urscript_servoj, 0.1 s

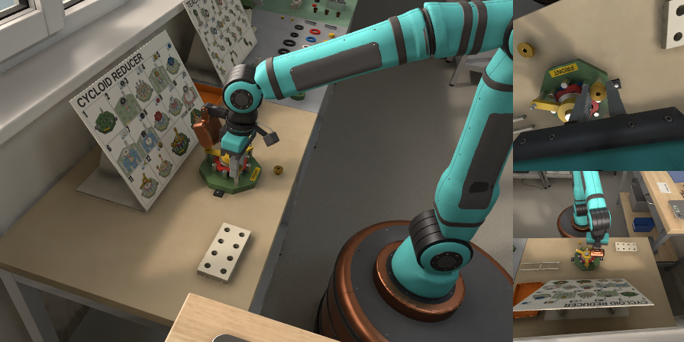R joints -8 1 116 0 63 16, 624 83 802, 0 0 -100, 13 99 0, 24. Camera 461 851 1465, 11 -76 -64, -97 -23 10
servoj([-0.1475, 0.0177, 2.0182, -0.0032, 1.1002, 0.2808])
rq_move(199)

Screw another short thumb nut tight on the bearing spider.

servoj([-0.1471, 0.0168, 2.0215, -0.0039, 1.0995, 0.5078])
rq_move(255)
